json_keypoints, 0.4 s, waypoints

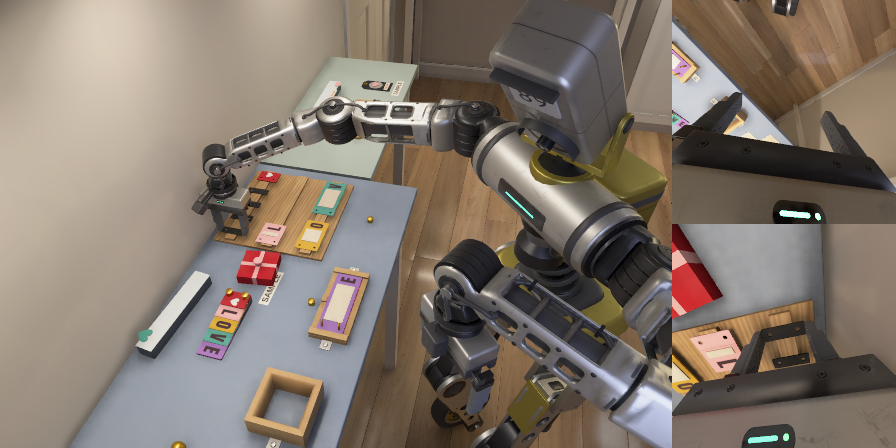R 531 -507 27, 1 0 -100, 76 -65 1, 58. L 358 187 268, 0 0 -100, 0 100 0, 110. Base. Camera 641 518 952, -26 -68 -68, -92 40 -5
{"right": {"points": [530.7, -506.8, 147.2, 501.9, -481.8, 27.0, 560.8, -532.3, 27.5]}, "left": {"points": [357.7, 186.8, 388.4, 357.7, 251.8, 268.4, 357.7, 121.8, 268.5]}, "base": [0.0, 0.0, 0.000]}

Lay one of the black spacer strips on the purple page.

{"right": {"points": [529.1, -496.0, 167.8, 501.1, -472.9, 47.8, 556.3, -520.1, 47.8]}, "base": [-0.2, 0.0, 0.000]}
